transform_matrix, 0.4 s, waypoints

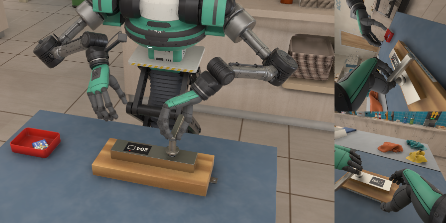R 492 -10 164, 0 50 -87, 100 0 0, 73, tips 15 3 124, 21 91 126, 4 90 125, -12 91 122, -27 93 108. L 541 174 135, 46 -2 -89, -3 100 -3, 14, tips 15 -32 124, 22 -61 126, 5 -62 126, -12 -51 120, -28 -56 109. Base. Camera 1385 382 752, -82 -22 -53, -27 96 1
right matrix: 0.002 1.000 -0.003 0.492 0.867 0.000 0.498 -0.010 0.498 -0.003 -0.867 0.164; gripper: 0.073; thumb: 0.015 0.003 0.124; index: 0.021 0.091 0.126; middle: 0.004 0.090 0.125; ring: -0.012 0.091 0.122; little: -0.027 0.093 0.108
left matrix: -0.887 -0.031 0.461 0.541 -0.043 0.999 -0.016 0.174 -0.460 -0.034 -0.887 0.135; gripper: 0.014; thumb: 0.015 -0.032 0.124; index: 0.022 -0.061 0.126; middle: 0.005 -0.062 0.126; ring: -0.012 -0.051 0.120; little: -0.028 -0.056 0.109
base: 0.000 0.000 0.000

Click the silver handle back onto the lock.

right matrix: 0.002 1.000 -0.002 0.492 0.867 0.000 0.498 -0.010 0.498 -0.003 -0.867 0.164; thumb: 0.015 0.002 0.124; middle: 0.004 0.091 0.125; little: -0.027 0.092 0.108
left matrix: -0.887 -0.031 0.460 0.540 -0.043 0.999 -0.015 0.173 -0.459 -0.033 -0.888 0.123; gripper: 0.000; thumb: 0.016 -0.064 0.111; index: 0.020 -0.041 0.117; middle: 0.004 -0.049 0.121; little: -0.028 -0.057 0.109
base: 0.000 -0.001 0.000
